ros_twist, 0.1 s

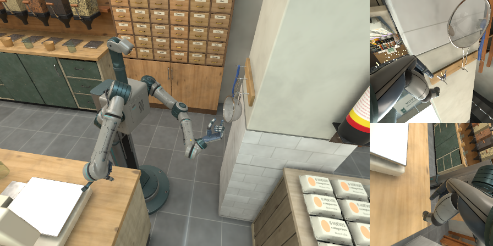R 220 -412 1005, 22 26 -94, -90 42 -10, 17, tips 15 22 122, 15 72 123, 6 37 87, -8 32 78, -18 32 70. L 626 41 1163, 0 52 85, -86 -44 27, 13, tips 16 -25 122, 15 -70 123, 7 -37 87, -9 -31 78, -18 -32 70. Camera 784 -766 1897, -29 67 -68, 91 42 2

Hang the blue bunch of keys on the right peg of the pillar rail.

finished: true
